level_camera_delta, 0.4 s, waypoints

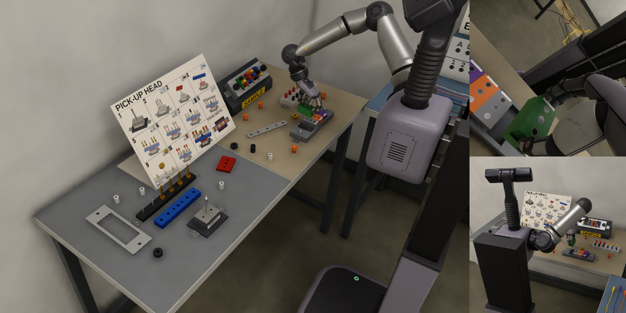R 263 869 1286, -8 99 6, 79 10 -60, 47, tips 13 9 105, 20 69 105, 6 68 105, -8 36 47. Base. Camera 1833, 0 65 76, 100 0 0

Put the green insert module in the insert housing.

R504524497500499499485t501522496i499489499m500487497r500500500 B500500500
